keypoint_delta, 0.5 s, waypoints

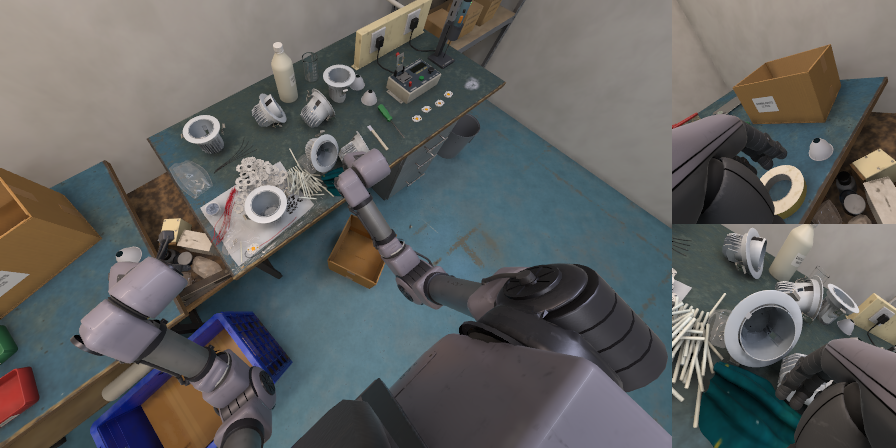R 49 650 418, 0 100 -1, -21 1 98, 60, tips 15 9 124, 24 84 126, 5 84 125, -14 84 122, -36 86 110. L -419 530 92, -15 96 24, 99 14 6, 96, tips 15 12 123, 26 -105 124, 5 -106 125, -16 -106 122, -40 -102 103. Base. Camera 1526, 0 93 36, 100 0 0

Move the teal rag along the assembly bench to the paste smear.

R491583524492500536507500465t500519500i498482500m500481500r501481500l504481500 L500500500 B500500500
